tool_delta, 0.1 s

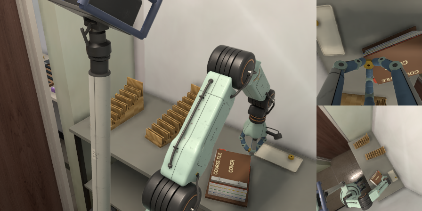R 376 822 991, 2 100 3, -95 3 -31, 17, tips 0 -18 145, 13 8 145, -14 8 145. Base. Camera 949, 0 53 85, 100 0 0

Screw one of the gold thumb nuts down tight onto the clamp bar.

R523560490498501482485t500524486i473483479m527482479 B500500500
